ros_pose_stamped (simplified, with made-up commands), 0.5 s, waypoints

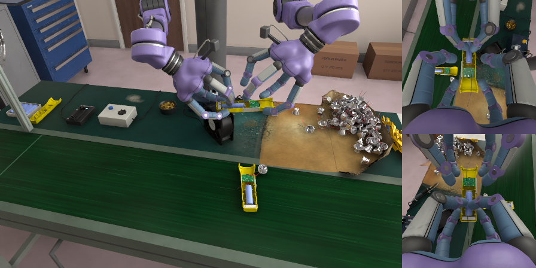R 732 51 204, -3 74 -67, 69 -47 -55, 28, tips 0 -19 173, 11 0 169, 8 29 175, -31 -8 175. L 732 132 228, -3 -63 -78, -69 -55 46, 83, tips 0 51 179, 51 0 179, 0 -52 179, -51 0 179. Camera 1428 19 661, -77 -6 -63, -3 100 -5
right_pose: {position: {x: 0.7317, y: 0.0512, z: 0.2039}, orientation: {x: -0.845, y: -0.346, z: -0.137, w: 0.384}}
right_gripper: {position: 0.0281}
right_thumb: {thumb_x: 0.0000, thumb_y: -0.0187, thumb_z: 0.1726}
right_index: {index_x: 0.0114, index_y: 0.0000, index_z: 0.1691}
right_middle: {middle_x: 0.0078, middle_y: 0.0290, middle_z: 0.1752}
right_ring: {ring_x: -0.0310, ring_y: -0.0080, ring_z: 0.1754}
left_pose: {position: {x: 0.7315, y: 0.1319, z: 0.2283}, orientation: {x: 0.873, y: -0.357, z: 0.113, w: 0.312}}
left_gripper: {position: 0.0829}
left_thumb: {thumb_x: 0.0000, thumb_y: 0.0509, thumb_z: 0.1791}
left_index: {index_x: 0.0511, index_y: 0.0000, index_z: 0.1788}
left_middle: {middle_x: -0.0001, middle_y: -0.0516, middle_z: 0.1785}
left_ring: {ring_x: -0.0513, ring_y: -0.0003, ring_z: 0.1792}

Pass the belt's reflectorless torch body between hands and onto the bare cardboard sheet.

right_pose: {position: {x: 0.7315, y: 0.0512, z: 0.2040}, orientation: {x: -0.845, y: -0.346, z: -0.137, w: 0.384}}
right_gripper: {position: 0.0136}
right_thumb: {thumb_x: 0.0000, thumb_y: -0.0182, thumb_z: 0.1720}
right_middle: {middle_x: 0.0000, middle_y: 0.0158, middle_z: 0.1692}
right_ring: {ring_x: -0.0177, ring_y: -0.0004, ring_z: 0.1695}
left_pose: {position: {x: 0.7312, y: 0.1330, z: 0.2165}, orientation: {x: 0.871, y: -0.353, z: 0.114, w: 0.322}}
left_gripper: {position: 0.0625}
left_thumb: {thumb_x: 0.0000, thumb_y: 0.0406, thumb_z: 0.1791}
left_index: {index_x: 0.0424, index_y: 0.0000, index_z: 0.1787}
left_middle: {middle_x: -0.0001, middle_y: -0.0380, middle_z: 0.1785}
left_ring: {ring_x: -0.0414, ring_y: -0.0003, ring_z: 0.1792}
